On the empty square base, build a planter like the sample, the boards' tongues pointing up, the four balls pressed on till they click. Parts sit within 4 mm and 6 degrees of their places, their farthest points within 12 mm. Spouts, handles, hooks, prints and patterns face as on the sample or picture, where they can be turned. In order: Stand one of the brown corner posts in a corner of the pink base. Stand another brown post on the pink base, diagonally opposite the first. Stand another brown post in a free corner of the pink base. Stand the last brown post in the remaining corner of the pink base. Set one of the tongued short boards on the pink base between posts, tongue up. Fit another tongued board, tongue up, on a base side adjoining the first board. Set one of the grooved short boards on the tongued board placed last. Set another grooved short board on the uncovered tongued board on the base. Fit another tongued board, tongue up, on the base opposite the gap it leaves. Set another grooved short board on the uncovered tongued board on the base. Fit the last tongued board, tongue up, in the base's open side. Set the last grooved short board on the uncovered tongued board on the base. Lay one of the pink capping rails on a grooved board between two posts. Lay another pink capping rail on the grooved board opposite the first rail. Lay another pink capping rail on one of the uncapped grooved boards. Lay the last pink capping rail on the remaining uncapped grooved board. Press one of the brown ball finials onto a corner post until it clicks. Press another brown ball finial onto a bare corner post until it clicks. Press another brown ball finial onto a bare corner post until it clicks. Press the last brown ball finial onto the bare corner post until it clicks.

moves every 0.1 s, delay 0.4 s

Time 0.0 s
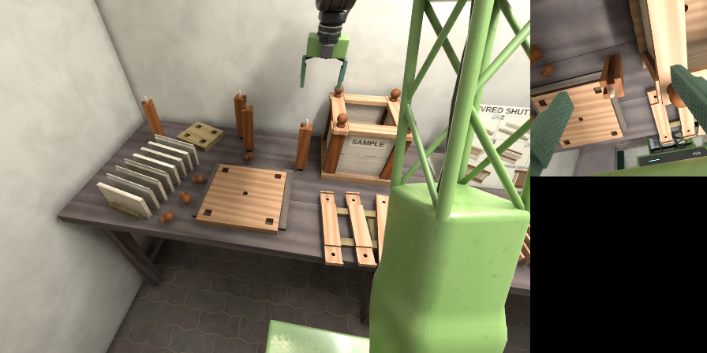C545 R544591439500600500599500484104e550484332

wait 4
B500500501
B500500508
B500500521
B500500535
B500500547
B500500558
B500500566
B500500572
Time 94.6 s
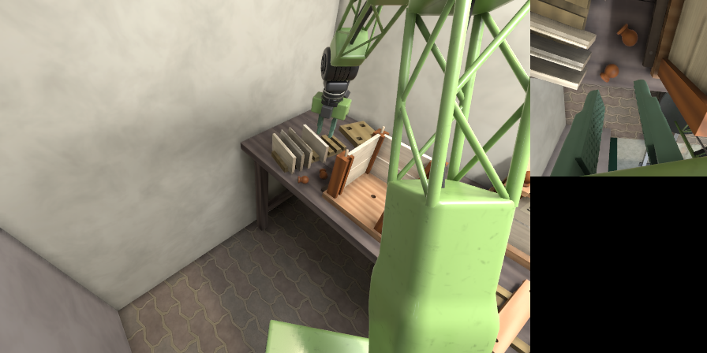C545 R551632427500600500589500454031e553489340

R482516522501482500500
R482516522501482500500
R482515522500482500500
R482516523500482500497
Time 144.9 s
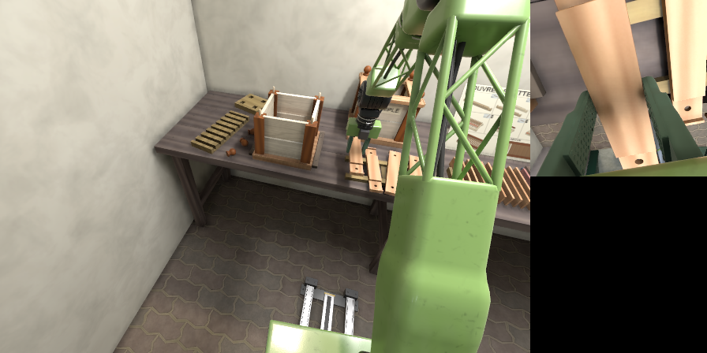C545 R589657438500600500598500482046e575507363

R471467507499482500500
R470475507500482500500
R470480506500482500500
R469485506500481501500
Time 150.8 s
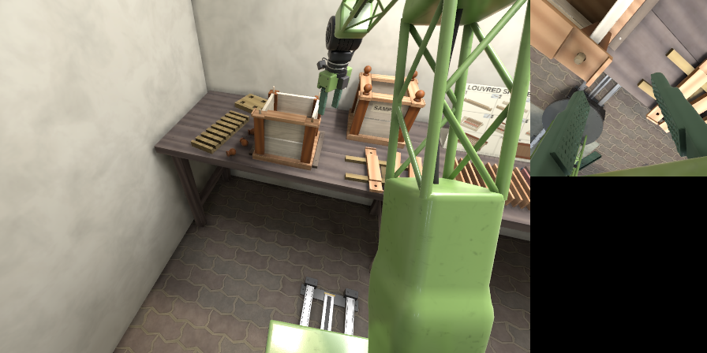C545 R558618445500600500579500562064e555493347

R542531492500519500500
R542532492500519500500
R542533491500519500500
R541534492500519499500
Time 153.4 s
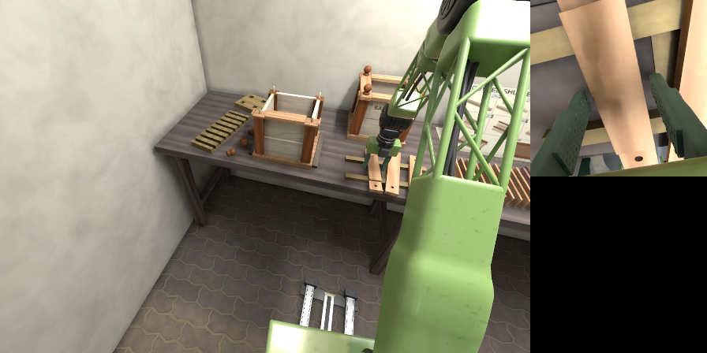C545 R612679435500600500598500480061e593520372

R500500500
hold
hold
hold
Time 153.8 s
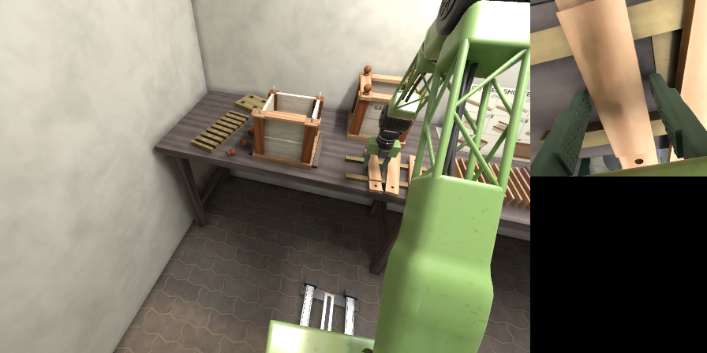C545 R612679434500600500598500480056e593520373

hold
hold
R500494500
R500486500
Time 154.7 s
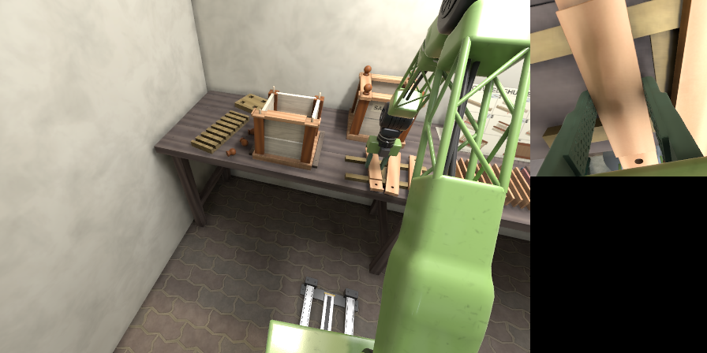C545 R612677434500600500598500480046e592519371

R492447507500505500500
R489448509500507500500
R486449512500508500500
R481452516500511500500
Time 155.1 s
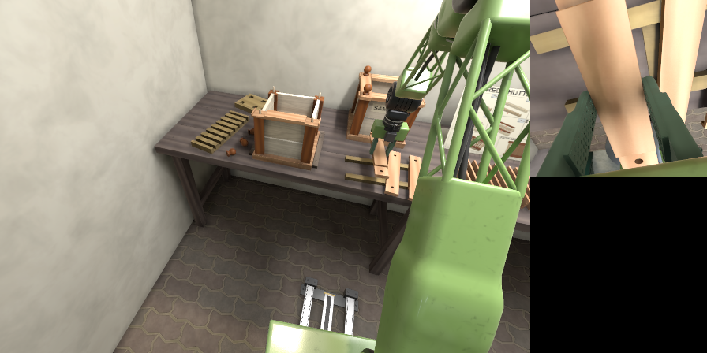C545 R611657435500600500598500478046e588508361

R478456519500513500500
R474462523500515500500
R471467525500517500500
R470475526500518501500
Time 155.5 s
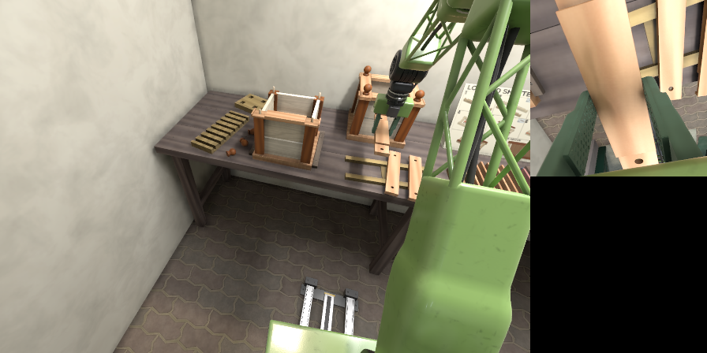C545 R607634439500600500595500469046e582499352

R469481526500518501500
R469488526500519500500
R469492526500519500500
R469496527500518500500
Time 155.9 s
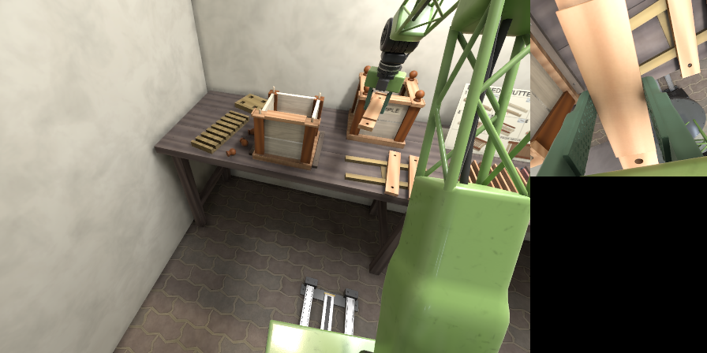C545 R596617448500600500586500449046e575497350

R469499527500518500500
R469501527500519500500
R469503527501519500500
R469504527501518500500
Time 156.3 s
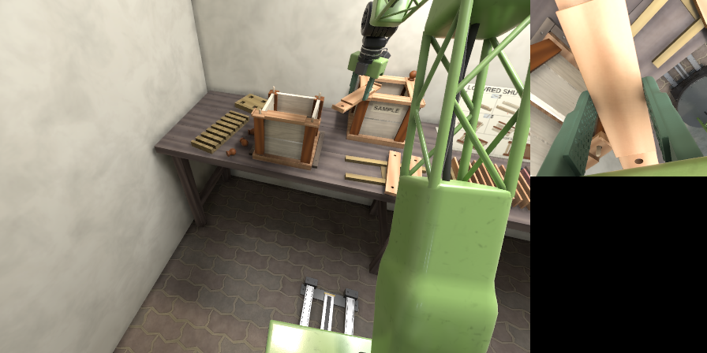C545 R582611460500600500568500427046e568500355

R468504526500518500500
R469505527500519501500
R469505527500519501500
R470505526501518500500
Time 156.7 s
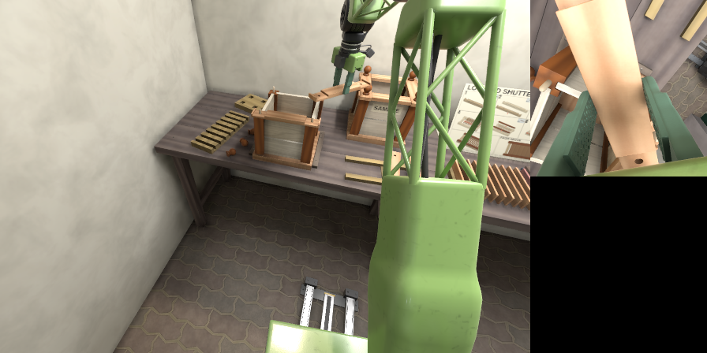C545 R569611471500600500545500411046e561506364

R469506526500518500500
R469506527500519500500
R469509527500518500500
R470510525501517500500
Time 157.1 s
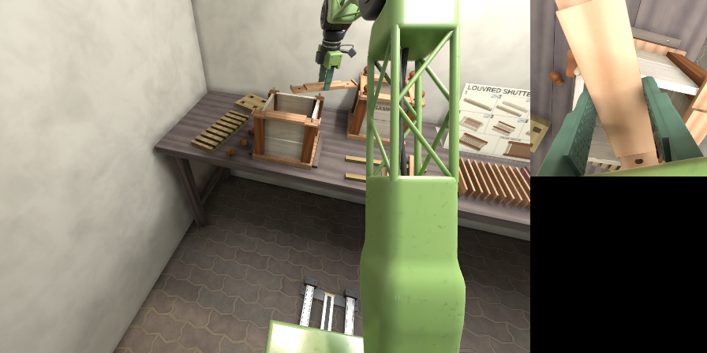C545 R555613483500600500518500402046e555514373

R473511522501516500500
R482512516500511500500
R490511509500506500500
hold
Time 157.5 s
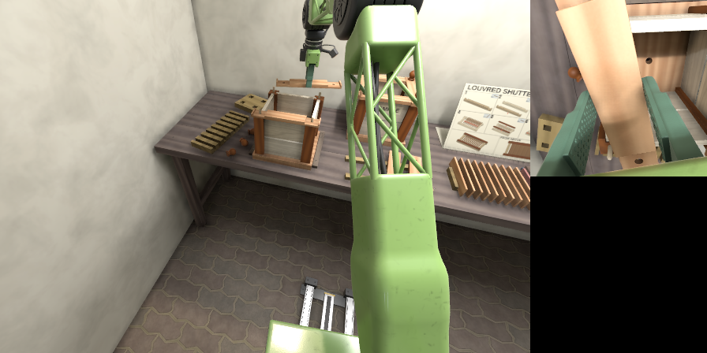C545 R542616494500600499490499400046e547525382

R498501500
R500500500
hold
hold
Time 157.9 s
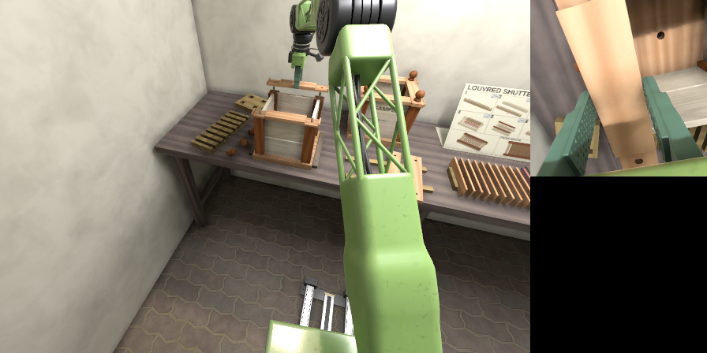C545 R533621501500600499473500404046e542533389

hold
R500504500
R500509500
R500512500
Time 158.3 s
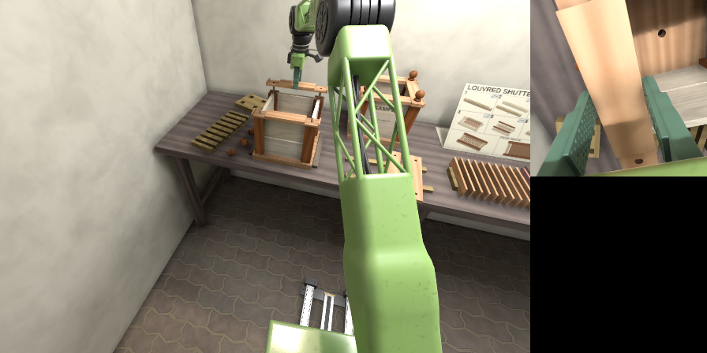C545 R533621501500600500473500404046e542533389

R500511500
R500511500
R500512500
R500512500
R500510500
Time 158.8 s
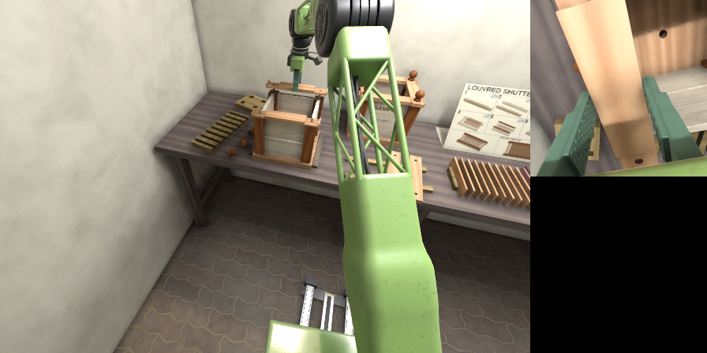C545 R533625501500600500473500404046e542534389

R500505500
hold
hold
R500503500500501500518
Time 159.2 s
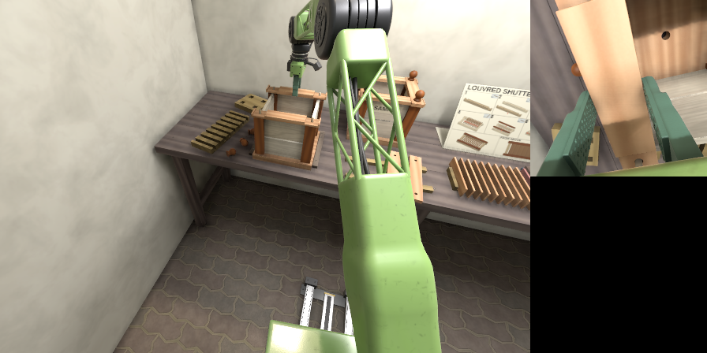C545 R533630501500600500473500404046e542535390

hold
R500502500500500500500
hold
hold
hold
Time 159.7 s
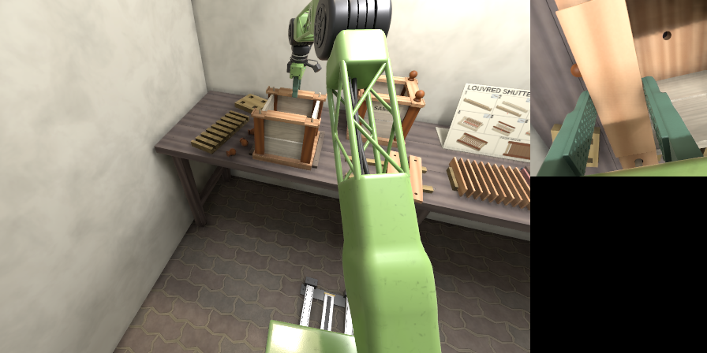C545 R533631501500600500472500404047e542536391

hold
hold
R500494500
R501486499
R505478496500498500500
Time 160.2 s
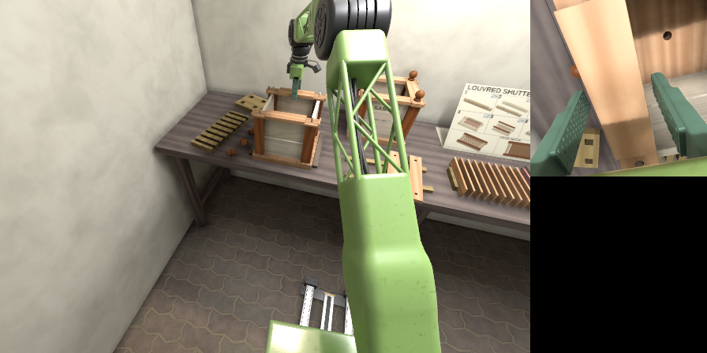C545 R533631501500600500472500404064e542536391

R512475491500495500500
R525478482500489500500
R536485474500485500500
R542492470500483500500
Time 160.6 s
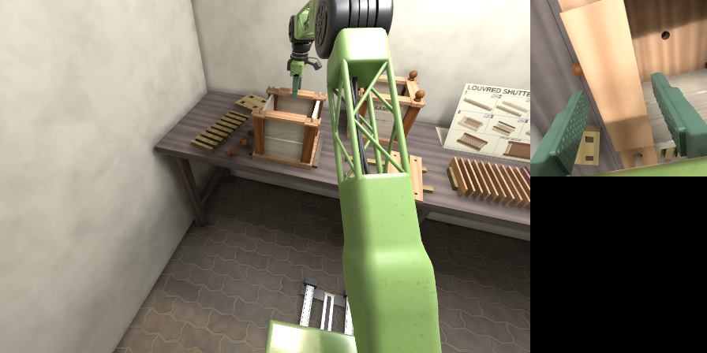C545 R533627501500600500473500404064e542535390

R542498469500482500500
R543501468500482500500
R543503468499482500500
R543505468499481500500
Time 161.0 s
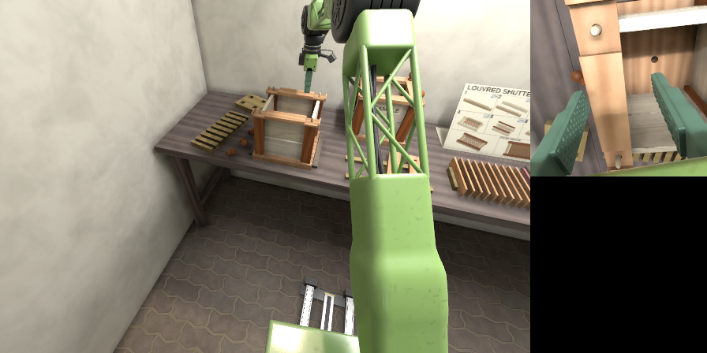C545 R545619493500600500490500401064e548525383

R543506468500481500500
R543506468500482500500
R542507469500482499497
R543510469499482499500
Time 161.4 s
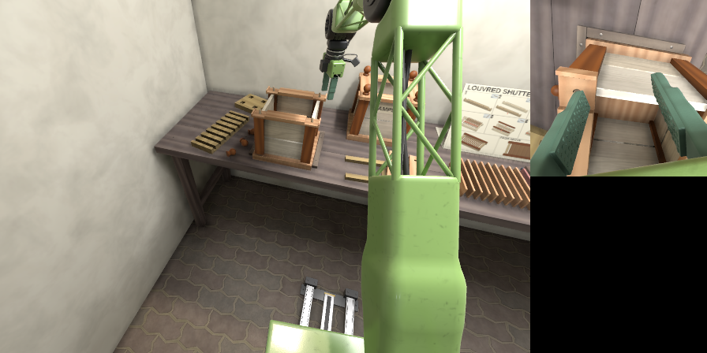C545 R564620479500600500518500402064e558514373

R543509468499482500500
R543512469500482500500
R542513469500482500500
R541515469500483499500
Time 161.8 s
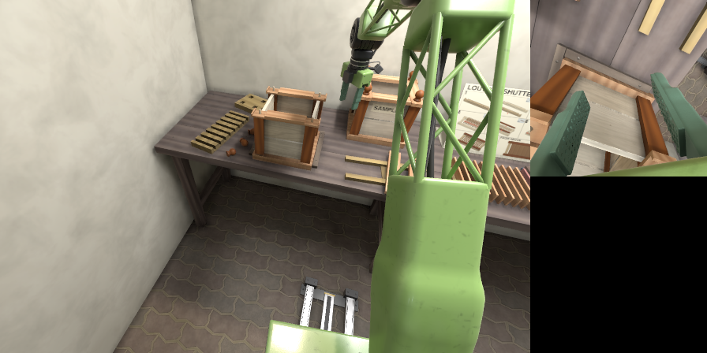C545 R582623465500600500544500410061e568507364

R541519470499483499500
R539522471499483500500
R538526472500484500500
R536529473500485500500
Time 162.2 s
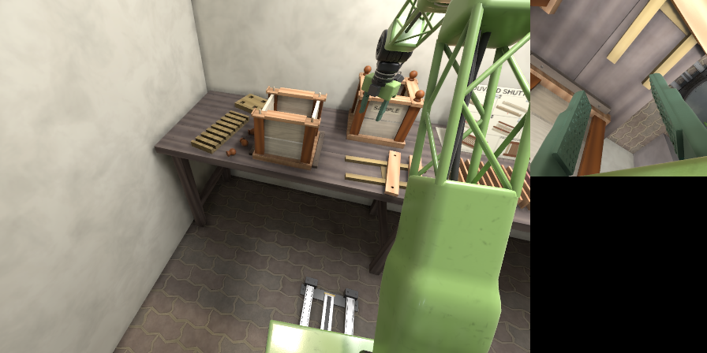C545 R601629452500600500567501425061e578503358

R533534476500486500500
R528540479500488499500
R523543482500490499500
R516544488499493500500
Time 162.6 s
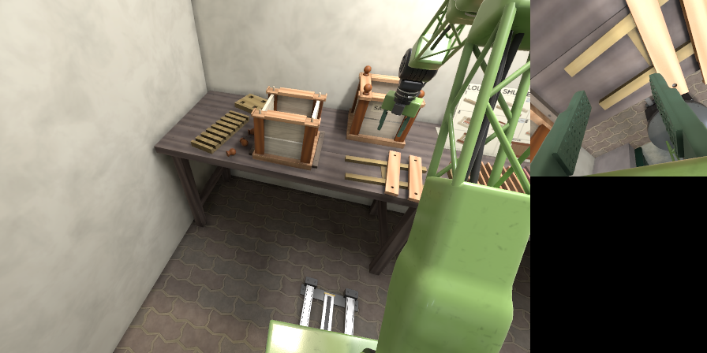C545 R618639439500600500583500444061e588502354

R510541493500496500500
R504530497
R502518499
R500509500
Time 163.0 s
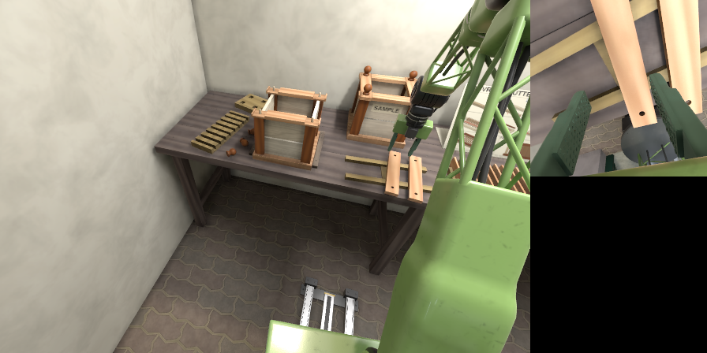C545 R629656431500600500591500459061e598507357

R500503500
hold
hold
hold
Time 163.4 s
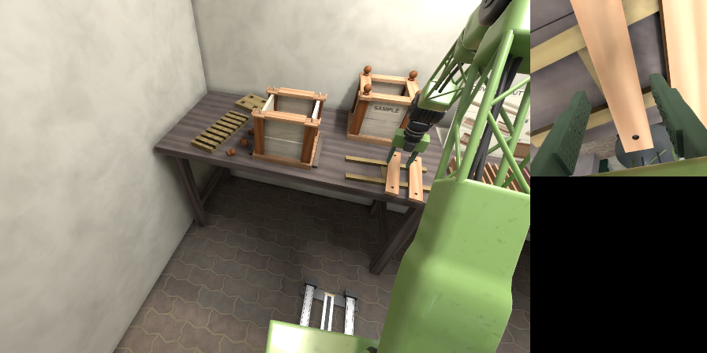C545 R631668430500600500592500461061e602514363

hold
hold
R500500501
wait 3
R500505500
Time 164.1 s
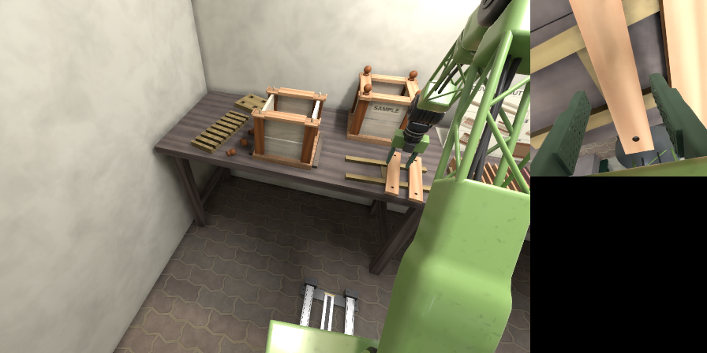C545 R631668430500600500592500461061e603514363

R499511500500499500500
R499519500
R500524500
R500522500
R500515499
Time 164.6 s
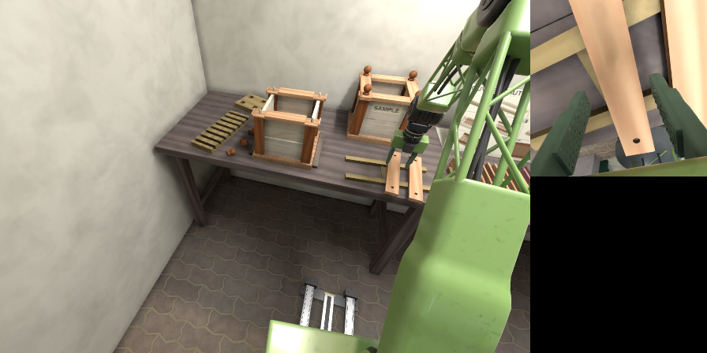C545 R631670430500600501592500461061e603515364

R500506499
hold
hold
R500500500500500500471
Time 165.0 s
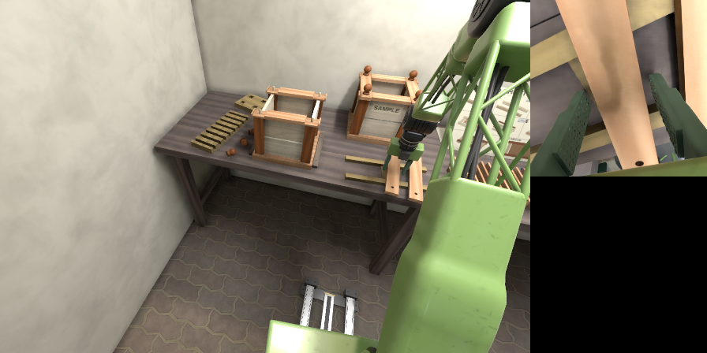C545 R631678430500600500592500462061e605520368

hold
hold
hold
hold
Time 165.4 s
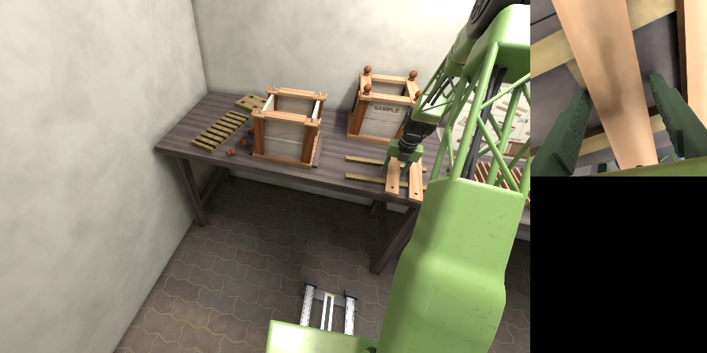C545 R631679430500600500592500462061e605521369

hold
hold
hold
R500493500
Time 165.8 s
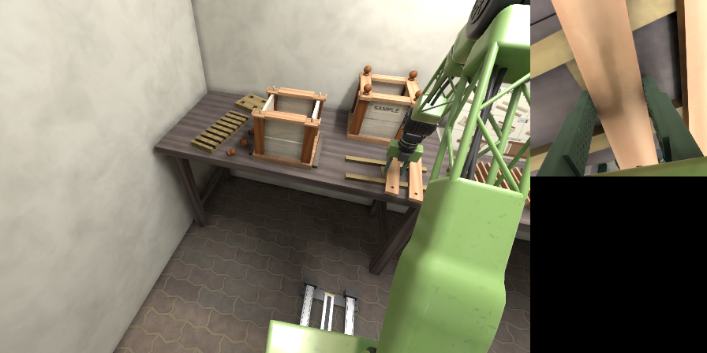C545 R631679430500600500592500462046e605521369

R500484500
R499470501
R497459502
R492451504
R486448507
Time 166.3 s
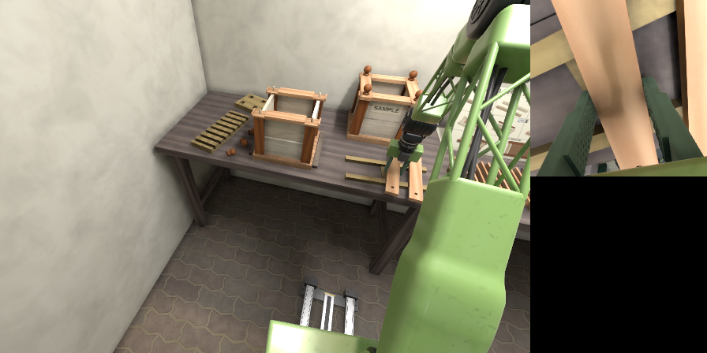C545 R631679430500600500592500462046e605521368

R479450511500499500500
R473454513
R467459517500499500500
R463464519500498500500
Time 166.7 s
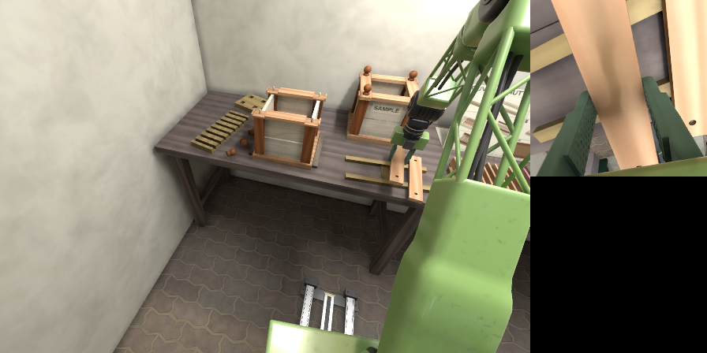C545 R629662431500600501593500462046e600511361

R459469521
R457474522500498500500
R454477524
R453481524500498501500
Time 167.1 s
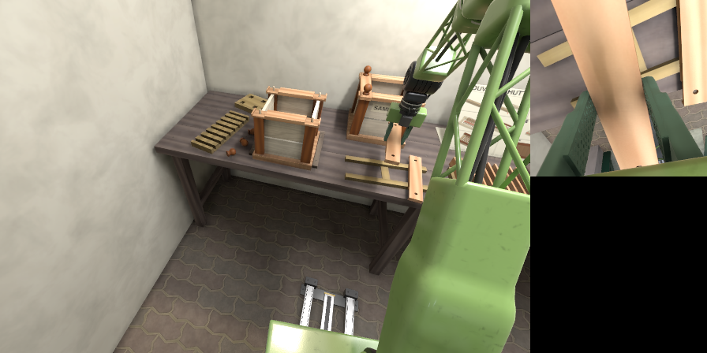C545 R618642436500600501593500463046e590502354

R453484524500498501500
R453486524500498500500
R452487525500498500500
R452488525500498500500
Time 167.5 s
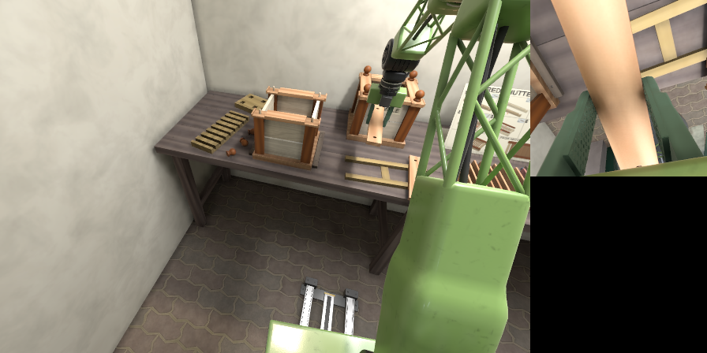C545 R600630446501600501594499466046e578500354

R452488525500498501500
R452490524501498501500
R455494523501498500500
R460498520500498500500
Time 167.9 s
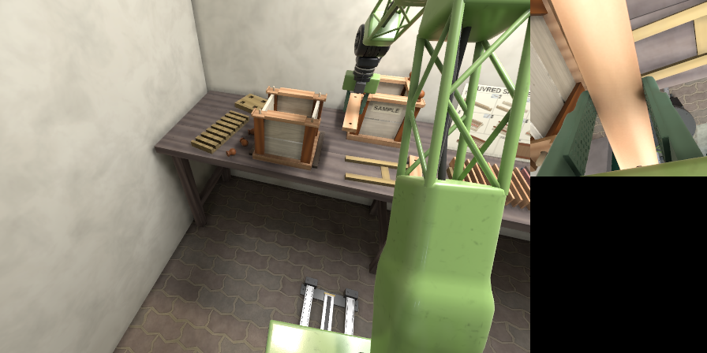C545 R579624456501600500595499469046e567501357

R472503514
R485506508
R495505503
hold
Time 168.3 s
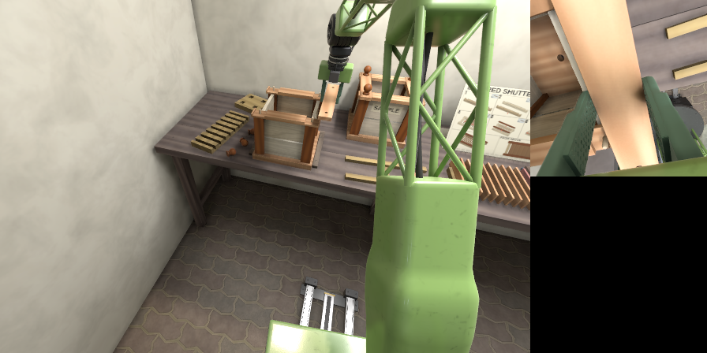C545 R558619466500600501596500471046e556505362

R500499500
hold
R500500500
R500504500501500503500
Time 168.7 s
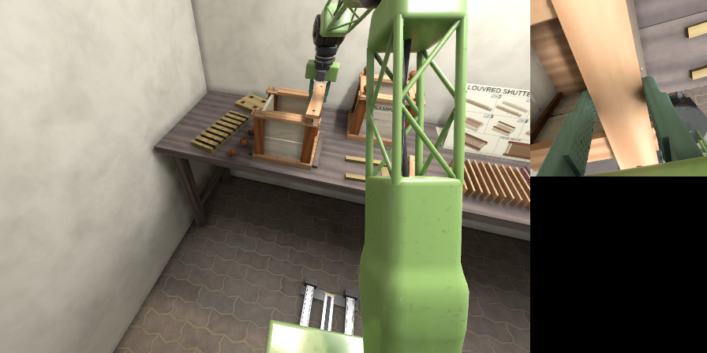C545 R550621470500600500596500472046e552508366

R499507500502500505500
R500509500502499506500
R499509500502499507500
R500509500
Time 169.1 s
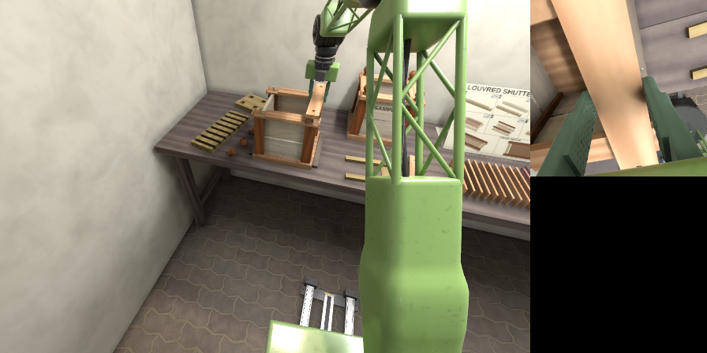C545 R550621470500600500596500472046e552508366

R500508500
R499507500
R499506500
R499504500
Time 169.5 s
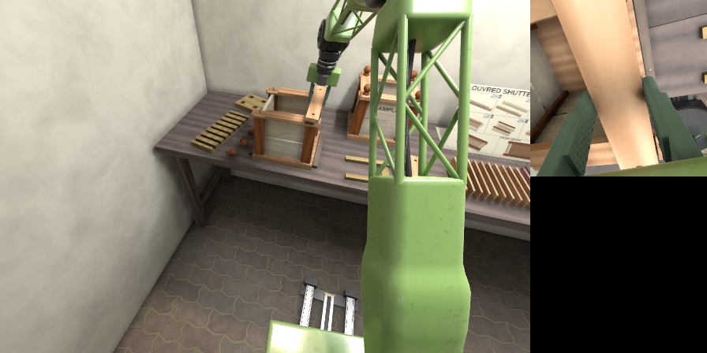C545 R550625470491600503596509473046e555508366

R499503499
R500502500
R500502501
R501501501
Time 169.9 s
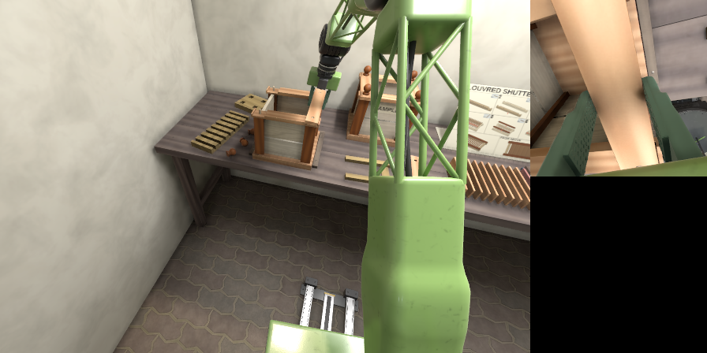C545 R550628470490599503596510473046e555509367

R502501499499500499500
R502501499499500497500
R501502499499500495500
R500503500498500494500
